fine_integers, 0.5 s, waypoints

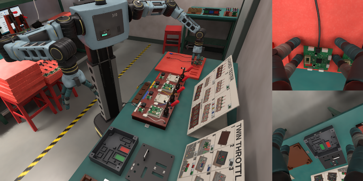R 417 -359 258, 0 0 -100, 0 100 0, 112, tips 19 -66 131, 19 66 131, -19 66 131, -19 -66 131. L 360 601 38, 3 -5 -100, -48 87 -5, 59, tips 19 38 131, 19 -38 131, -19 -37 132, -19 38 131. Base. Camera 981 -472 707, -62 46 -64, 62 78 -5
41738,-35859,25812,-5,-31397,-3,11170,1859,-6584,13116,1857,6569,13122,-1857,6568,13122,-1857,-6568,13122,35958,60063,3847,-7777,30253,-800,5944,1856,3768,13101,1857,-3796,13070,-1857,-3739,13156,-1857,3768,13102,0,0,0

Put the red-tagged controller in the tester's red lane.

41759,-35849,25804,-6,-31406,-17,11170,1859,-6583,13116,1857,6567,13123,-1857,6567,13123,-1857,-6567,13123,35976,60054,3851,-7773,30253,-798,4387,1856,2854,13054,1857,-2609,12975,-1857,-2561,12991,-1857,2597,13010,1,-4,0
